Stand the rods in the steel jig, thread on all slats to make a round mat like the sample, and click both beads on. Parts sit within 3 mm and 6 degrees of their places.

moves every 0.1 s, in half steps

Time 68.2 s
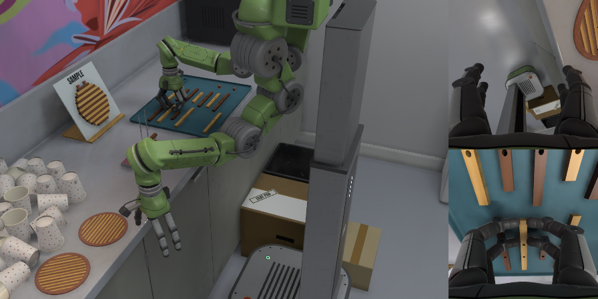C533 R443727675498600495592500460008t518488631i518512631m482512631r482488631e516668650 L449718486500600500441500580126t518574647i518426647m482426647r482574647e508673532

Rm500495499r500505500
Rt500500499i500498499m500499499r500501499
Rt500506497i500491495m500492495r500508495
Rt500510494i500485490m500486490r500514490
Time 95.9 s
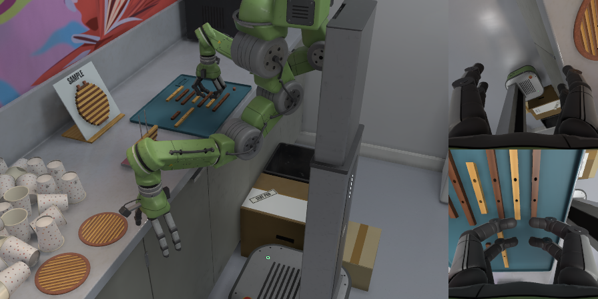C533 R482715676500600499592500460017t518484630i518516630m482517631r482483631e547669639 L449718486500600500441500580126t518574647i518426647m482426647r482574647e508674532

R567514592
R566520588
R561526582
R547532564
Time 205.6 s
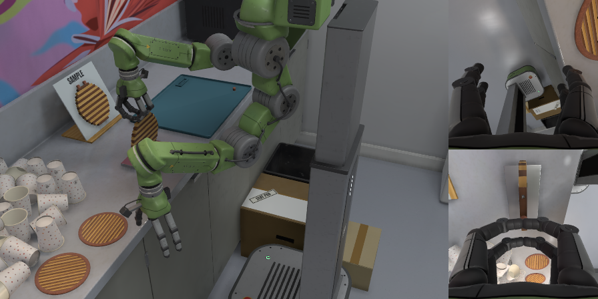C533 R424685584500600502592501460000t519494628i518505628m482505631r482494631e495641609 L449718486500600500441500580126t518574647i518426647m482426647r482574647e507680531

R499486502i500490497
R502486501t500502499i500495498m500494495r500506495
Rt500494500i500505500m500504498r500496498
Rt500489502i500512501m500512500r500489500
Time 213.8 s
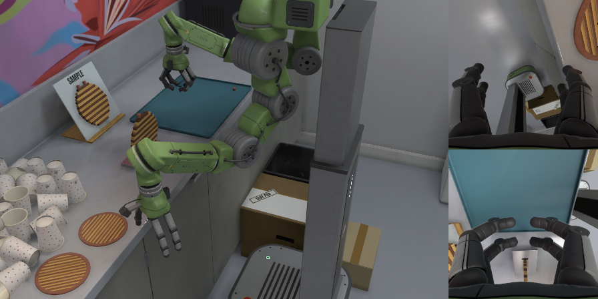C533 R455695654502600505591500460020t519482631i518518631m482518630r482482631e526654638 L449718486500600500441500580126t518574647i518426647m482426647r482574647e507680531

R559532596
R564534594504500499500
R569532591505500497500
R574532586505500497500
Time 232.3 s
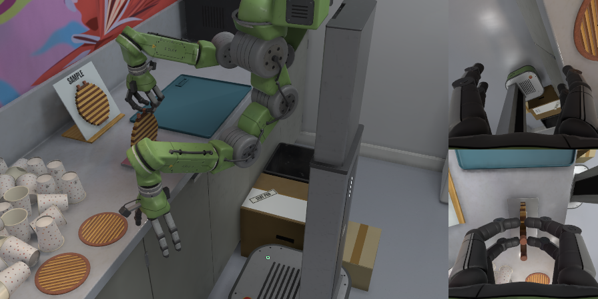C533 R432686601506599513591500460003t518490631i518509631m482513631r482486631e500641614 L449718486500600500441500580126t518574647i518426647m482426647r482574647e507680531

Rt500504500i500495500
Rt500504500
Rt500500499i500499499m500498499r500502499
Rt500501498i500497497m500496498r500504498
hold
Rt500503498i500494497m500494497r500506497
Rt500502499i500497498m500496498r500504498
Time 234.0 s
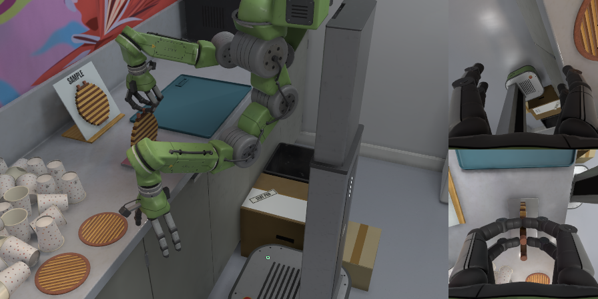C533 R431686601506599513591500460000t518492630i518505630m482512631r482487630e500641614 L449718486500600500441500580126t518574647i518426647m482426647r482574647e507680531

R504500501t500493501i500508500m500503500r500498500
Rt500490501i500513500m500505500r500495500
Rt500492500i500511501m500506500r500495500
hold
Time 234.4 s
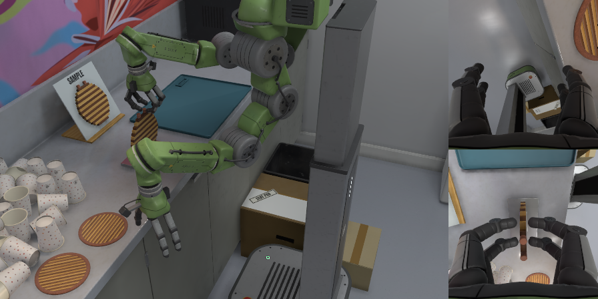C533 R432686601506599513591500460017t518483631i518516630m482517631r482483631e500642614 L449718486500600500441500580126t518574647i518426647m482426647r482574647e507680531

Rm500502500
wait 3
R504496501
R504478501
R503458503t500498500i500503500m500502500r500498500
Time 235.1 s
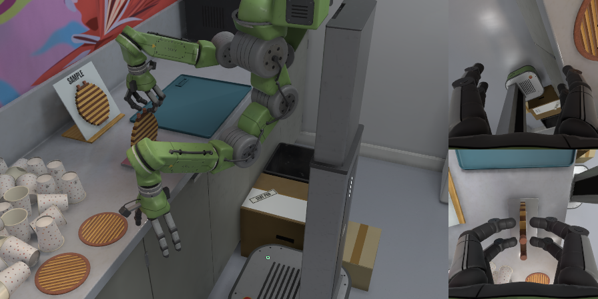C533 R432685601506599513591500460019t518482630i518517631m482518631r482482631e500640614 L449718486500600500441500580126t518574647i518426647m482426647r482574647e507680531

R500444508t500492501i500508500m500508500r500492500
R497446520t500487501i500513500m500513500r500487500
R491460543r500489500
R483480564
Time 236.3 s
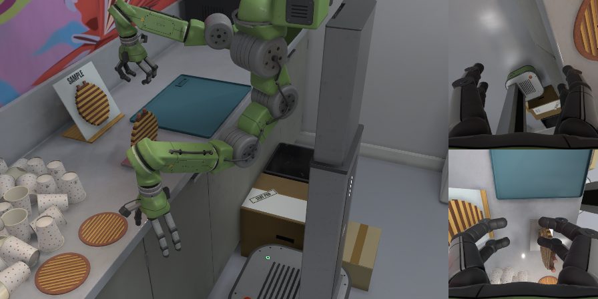C533 R422674631506599513591499460046t518469631i518531631m482531631r482469631e493631628 L449718486500600500441500580126t518574647i518426647m482426647r482574647e507680531

hold
hold
hold
hold
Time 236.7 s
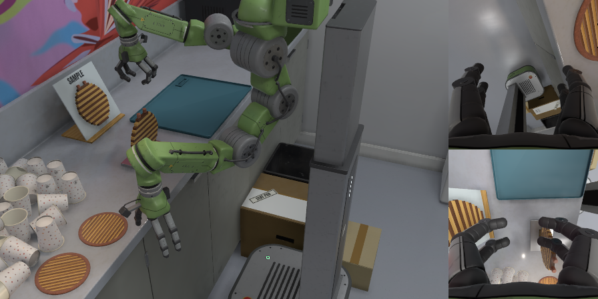C533 R422674631506599513591500460046t518469631i518531631m482531631r482469631e493631628 L449718486500600500441500580126t518574647i518426647m482426647r482574647e507680531

hold
hold
hold
hold
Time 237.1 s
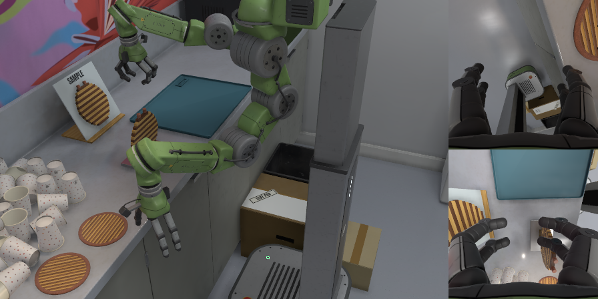C533 R422674631506599513591500460046t518469631i518531631m482531631r482469631e493631628 L449718486500600500441500580126t518574647i518426647m482426647r482574647e507680531

hold
hold
hold
hold
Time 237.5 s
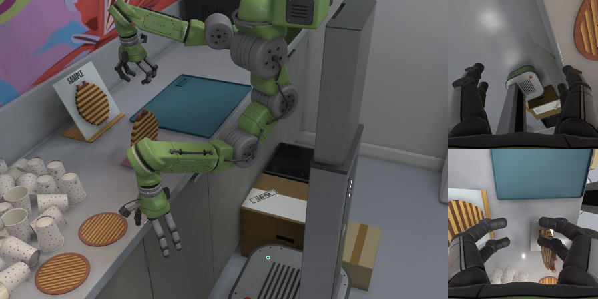C533 R422674631506599513591500460046t518469631i518531631m482531631r482469631e493631628 L449718486500600500441500580126t518574647i518426647m482426647r482574647e507680531

done
